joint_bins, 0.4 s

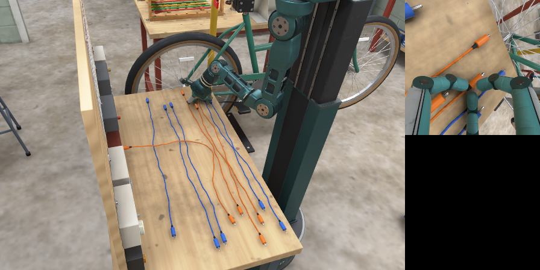R joints 63 -5 117 22 -85 87, 246 -337 11, -7 -54 -84, -91 -31 28, 16, tips 0 -17 136, 14 8 136, -14 8 136. Torso joints 727. Base. Camera 796 858 938, -33 -67 -66, -91 41 5

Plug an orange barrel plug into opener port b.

128 128 123 128 132 126 3 128 134 128 124 125 128 132 126 128 128 128 128 128
